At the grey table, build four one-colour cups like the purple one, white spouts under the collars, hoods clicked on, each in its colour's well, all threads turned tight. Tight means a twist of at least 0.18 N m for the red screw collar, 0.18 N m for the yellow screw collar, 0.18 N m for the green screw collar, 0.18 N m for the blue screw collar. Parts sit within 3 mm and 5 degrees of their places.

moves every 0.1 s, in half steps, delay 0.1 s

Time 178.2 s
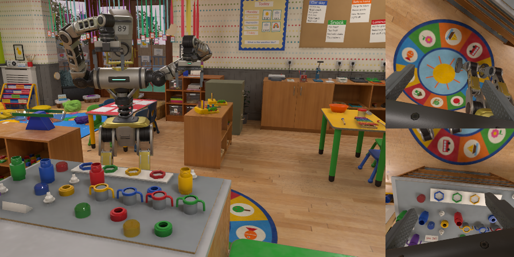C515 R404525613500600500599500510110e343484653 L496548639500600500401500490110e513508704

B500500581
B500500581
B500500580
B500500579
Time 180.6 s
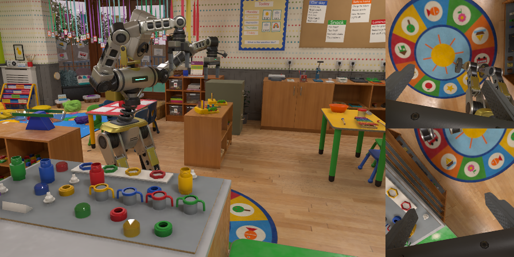C515 R483525642500600500562500578110e412484628 L529547727500600500438500422110e490507788

B559500500
B563500500
B565500500
B566500500
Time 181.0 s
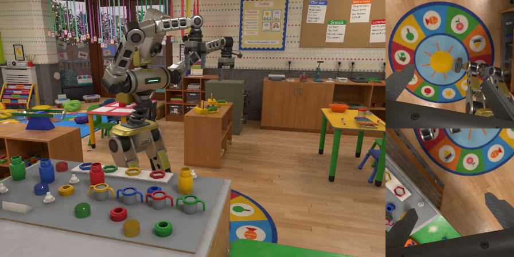C515 R504525626500600500562500578110e432484612 L550548710500600500438500422110e510507772

B566500500
B564500500
B561500500
B556500500
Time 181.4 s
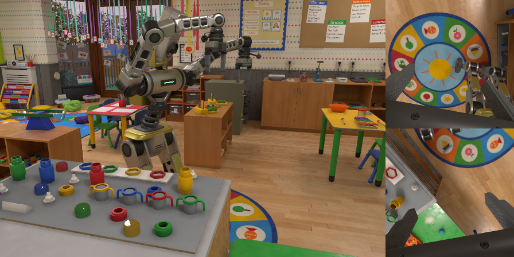C515 R527525607500600500562500578110e455484594 L573548692500600500438500422110e533507754

B550500500
B543500500
B534500500
B525500500
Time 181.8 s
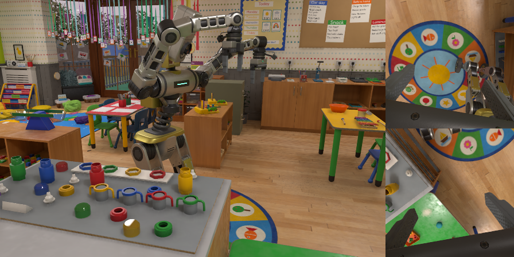C515 R544525594500600500562500578110e473484580 L590548678500600500438500422110e551507740

R498498502 B515500501
B506500500
B501500493
B499500482
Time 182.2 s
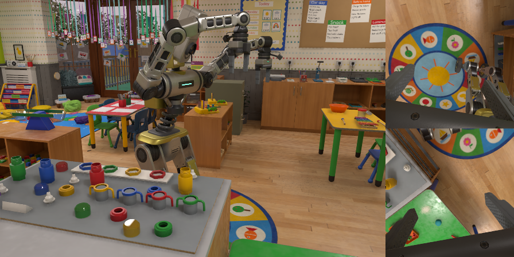C515 R548525590500600500562500578110e479484575 L595548675500600500438500422110e557507735

B500500470
L501500496 B500500459
B501500448
R498500498 B501500439
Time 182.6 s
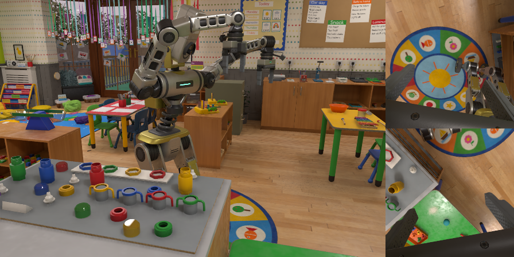C515 R541525583500600500570500571110e472484575 L596548661500600500430500429110e563507727

L500500498 B500500433
B500500429
L498500500 B500500426
B500500425
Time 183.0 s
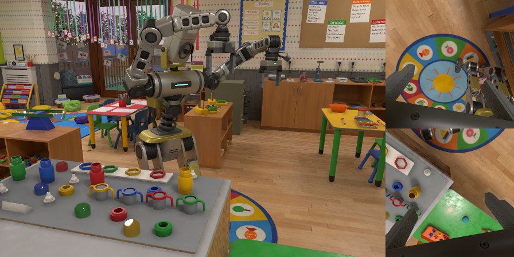C515 R525525568500600500584500555110e457484575 L595548634500600500416500445110e577507706

R498500500 B500500426
B500500431
B500500437
R502500500 B500500444
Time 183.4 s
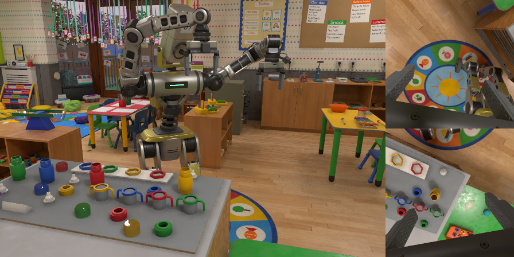C515 R505525558500600500594500535110e439484580 L588548606500600500406500465110e586507680

R502500500 B500500454
B500500465
R502500502 L502500502 B500500476
B500500489
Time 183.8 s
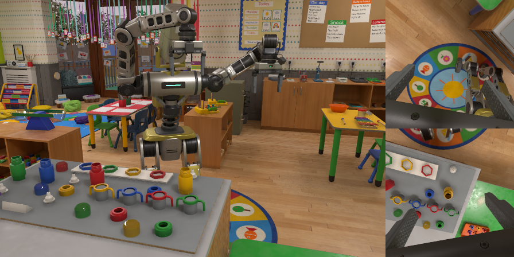C515 R492525554500600500597500523110e429484585 L581548591500600500403500477110e589507662

R502500500 L502500502
R502500500 L502500502
hold
R500500500
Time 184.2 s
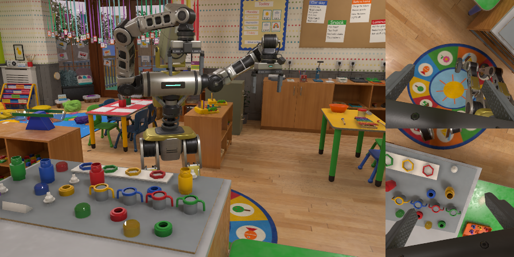C515 R492525554500600500598500522110e428484585 L581548590500600500402500478110e589507660

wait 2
R500532488500512500468
R498564475500524500500
R498586465500532500500
R499596461500538500500e504518478
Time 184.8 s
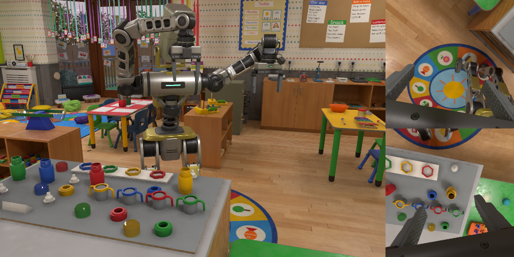C515 R492532551500600500599500513078e428485583 L581548590500600500402500478110e589507661

R501600462500540500500e510520479
R501600462500538500500e506532466
R499600461500538500500e502542456
R499600459498540500500e500550453
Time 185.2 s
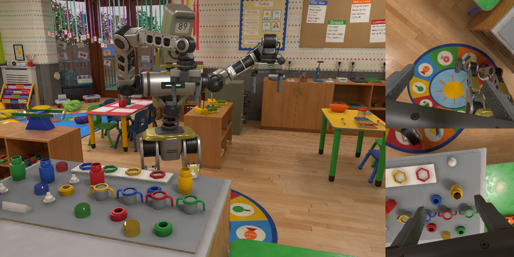C515 R492554543500600500599500483078e429491577 L581548590500600500402500478110e589507661

R499600461498538500500e502558454
R501600462500538500500e504562456
R501598460500540498500e505566458
R499600461498538500500e508566465
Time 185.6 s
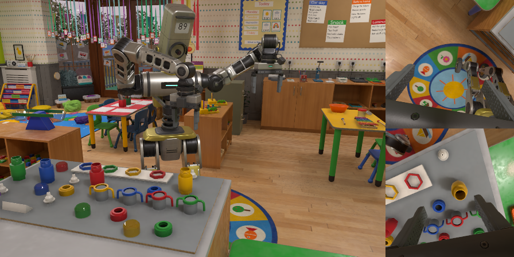C515 R492577534500600500589501455078e430503567 L581548590500600500402500478110e589507661

R499600461498538500500e510572467
R501596462500538500500e509580469
R500586465500534500500e510572477
R498570473498526500500e510552488
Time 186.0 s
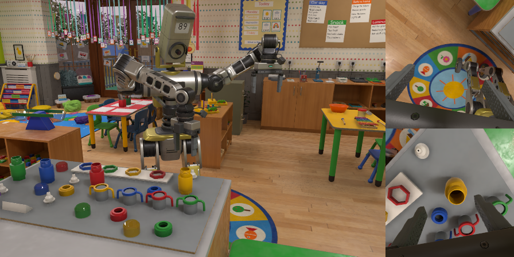C515 R492599525500600500572501430078e432520559 L581548590500600500402500478110e589507661

R500538486498514500500
R501510496
hold
hold
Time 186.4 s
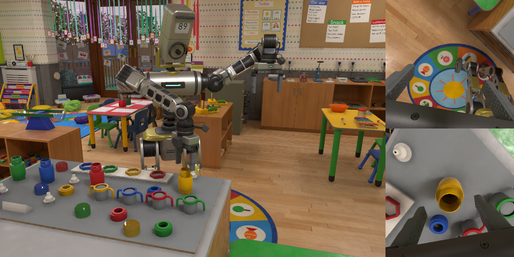C515 R492608522500600500563500422078e434528557 L581548590500600500402500478110e589507660

R500520500
R500542500
R500554502e499542492
R500556500
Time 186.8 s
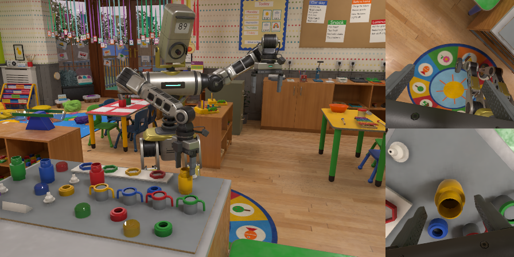C515 R492614522500600500563500422078e435530557 L581548590500600500402500478110e589507660

R500548500
R502534500
R500518500
hold
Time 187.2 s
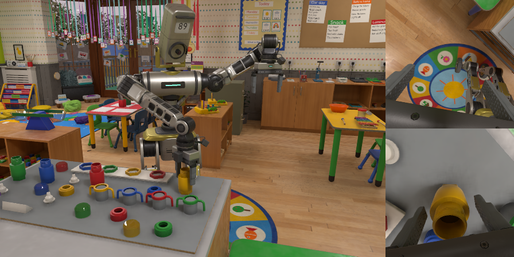C515 R492623522500600500563500422078e436538556 L581548590500600500402500478110e589507660

hold
R500500500500500500472
hold
hold
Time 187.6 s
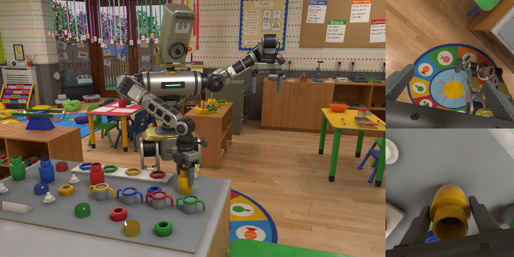C515 R492624522500600500563500422054e436538556 L581548590500600500402500478110e589507660

R500500500
R500494500
R496468501500502500495
R488442508500504500500
R463446526500512500500
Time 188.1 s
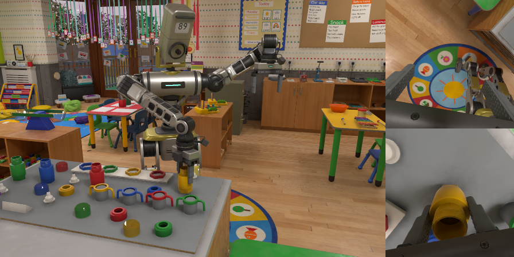C515 R491621522500600500562500422054e435536556 L581548590500600500402500478110e589507660

R436462544500522500500
R420480551502526500500e412454503
R417492557502528500500e410472505
R417498557502528500500e409484509
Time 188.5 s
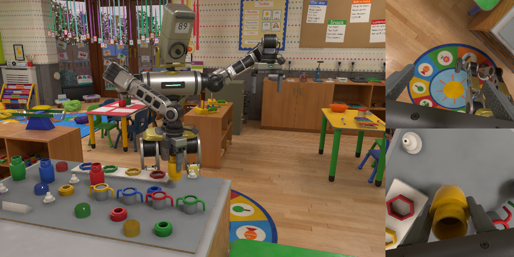C515 R479612530500600500551500414054e420524556 L581548590500600500402500478110e589507660

R415498556500528500500e404494514
R415500558500528500500e404506518
R417498557502528500500e406506525
R417498557502528500500e407516531
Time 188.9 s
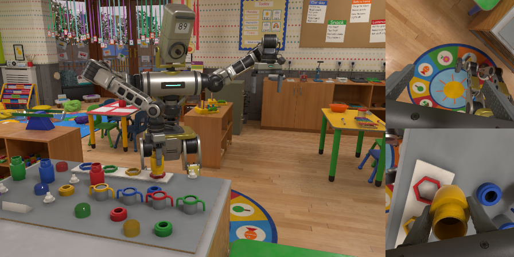C515 R460612542501600499531499405054e398522559 L581548590500600500402500478110e589507660

R417498559502528502500e400528538
R417498557500528502500e403532546
R420502553500526500500e409530555
R443518539502518500500e438536540
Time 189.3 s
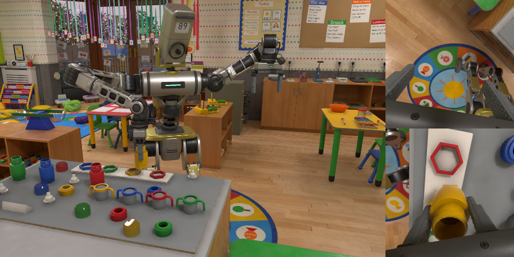C515 R442611555500600499510499400054e376527567 L581548590500600500402500478110e589507660

R470532521502510500500e468534519
R488526508
hold
R500500500
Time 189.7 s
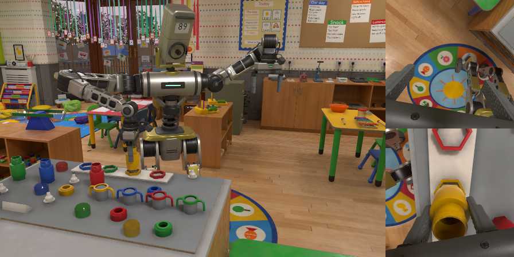C515 R433616561500600500500500400054e367534573 L581548590500600500402500478110e589507660

hold
hold
hold
R500510500
R500520500
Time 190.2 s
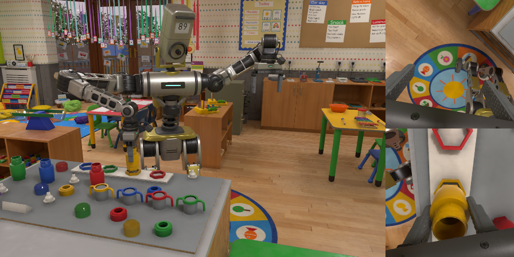C515 R433616561500600500501500400054e367534573 L581548590500600500402500478110e589507660

R498524498
R500520498
R500512500
Re500510500
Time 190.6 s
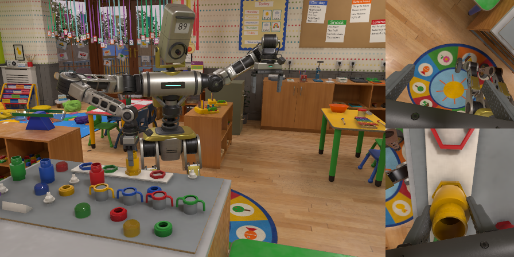C515 R433621560500600500501500400054e368536572 L581548590500600500402500478110e589507660

hold
hold
R500502500500502500524
hold
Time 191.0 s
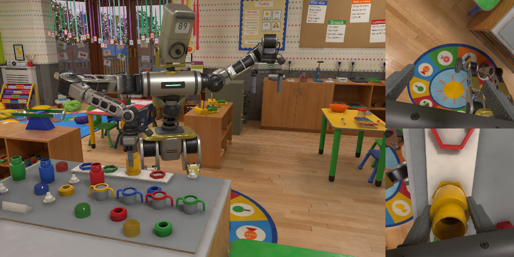C515 R433621560500600500501500400054e368537572 L581548590500600500402500478110e589507660

R500502500500500500500
hold
R500494500
R500470500
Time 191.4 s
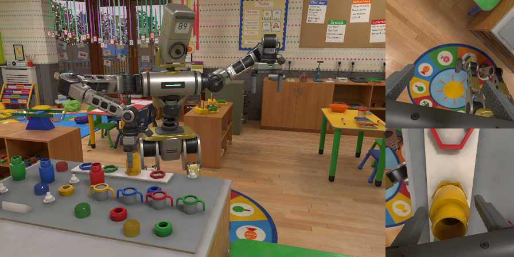C515 R433621560500600500500500400078e368537572 L581548590500600500402500478110e589507660

R498444498
R488428490500504500500
R473426477500506500500
R452452459500512500500
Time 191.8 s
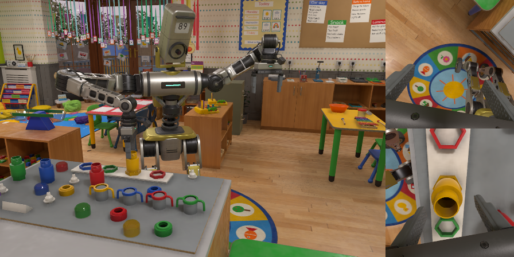C515 R431608559500600500498500400078e365533575 L581548590500600500402500478110e589507660

R436484444500516500500
R428500437500518500500e474506532
R428504437500518502500
R428502437500518502500
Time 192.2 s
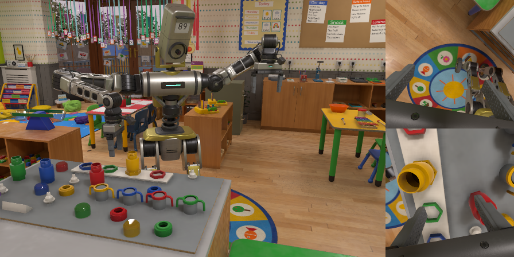C515 R417604546501600500486500401078e358534583 L580548590500600500402500478110e589507660

R429506439500518500500
R443516452500514500500
R463522465500510502500
R483516483
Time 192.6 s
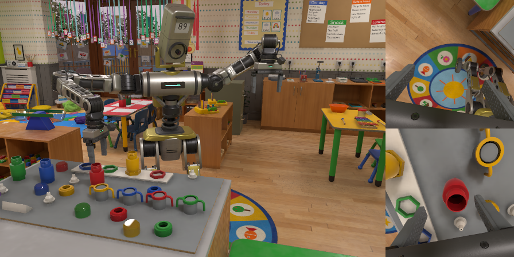C515 R404607534500600500474501403078e355536586 L580548590500600500402500478110e589507660

R495506495
hold
hold
R502520500
R502542500
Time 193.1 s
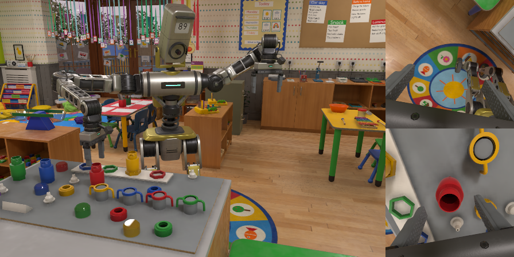C515 R402608533500600500473500404078e356536585 L581548590500600500402500478110e589507660

R500554500
R500556500
R500548500
R500536500
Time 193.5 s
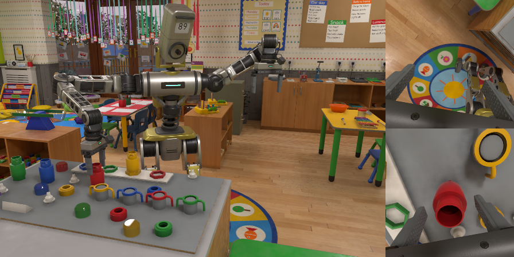C515 R402619533500600500473500404078e357539583 L581548590500600500402500478110e589507660

R500518500
hold
hold
R500500500500500500472
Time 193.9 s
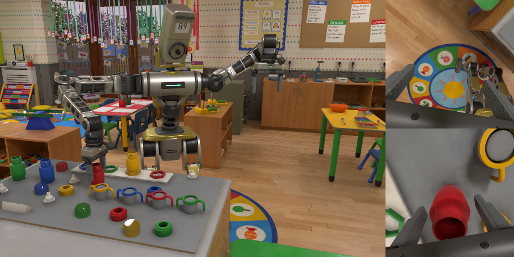C515 R402624533500600500473500404078e358540582 L581548590500600500402500478110e589507660

hold
hold
hold
R500494500
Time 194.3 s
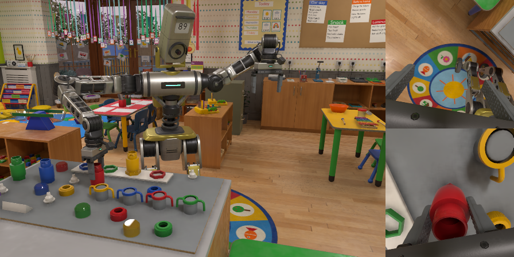C515 R402624533500600500473500404054e358540582 L581548590500600500402500478110e589507660

R500466500500500500495
R502432500
R510410504
R523404508500502500500
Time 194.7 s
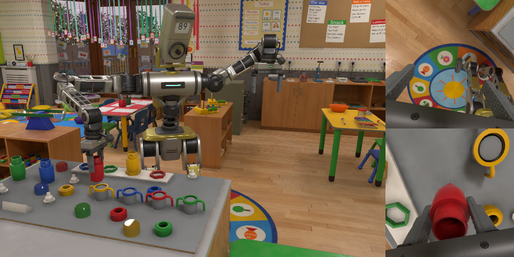C515 R403614533500600500473500404054e356539584 L581548590500600500402500478110e589507660

R550424517500508500500
R577452525500510500500
R594476530502510500500
R602492532500512500500
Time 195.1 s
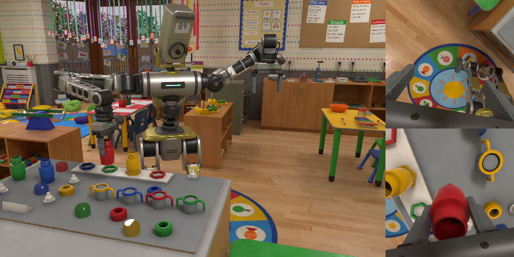C515 R416599538500600499468499405054e358534582 L581548590500600500402500478110e589507660

R604500534500514498500e554478448
R602502534500514498500e562478448
R602502534500512498500e568482449
R600504533500512498500e578486450
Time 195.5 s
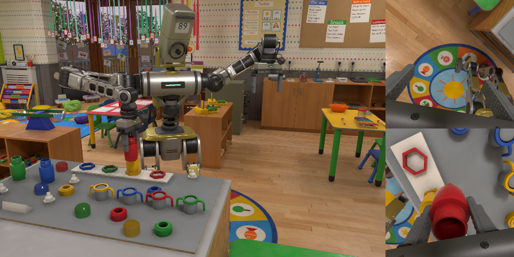C515 R438599545500600500459500409054e370530571 L581548590500600500402500478110e589507660

R594512532500512500500
R584526529500510500500
R562544519500508498500
R535558510
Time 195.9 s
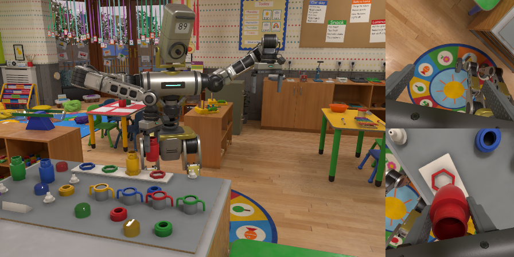C515 R458603552499600500452500412054e388528561 L581548590500600500402500478110e589507660

R511562504
R502554500
R500532500
R500510500
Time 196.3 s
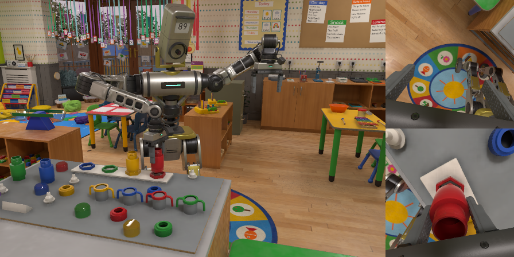C515 R461616553500600500451500413054e393534557 L581548590500600500402500478110e589507660

hold
hold
R500510500500502500500
R500520500
R498522500
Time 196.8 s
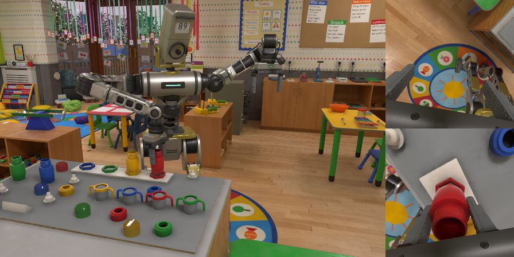C515 R461617553500600500450500413054e394536557 L581548590500600500402500478110e589507660

R498520500
R500512500
R500504500
hold
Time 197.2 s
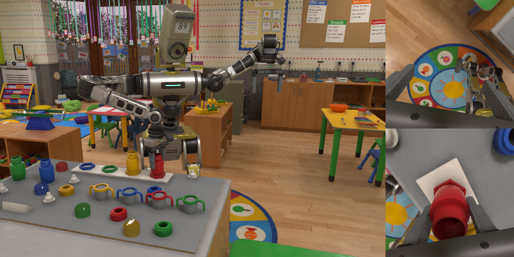C515 R461621553500600500450500413054e394538557 L581548590500600500402500478110e589507660

hold
R500502500500500500524
hold
hold
hold
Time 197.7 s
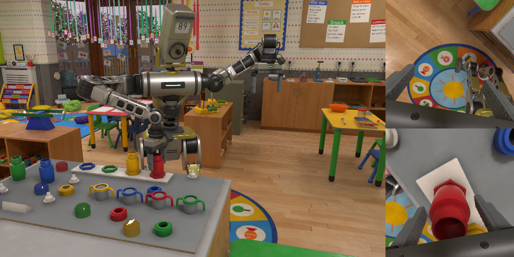C515 R461621553500600500450500413078e394538557 L581548590500600500402500478110e589507660

R500480500e500482502
R500450500
R490424498
R474414500500502500500
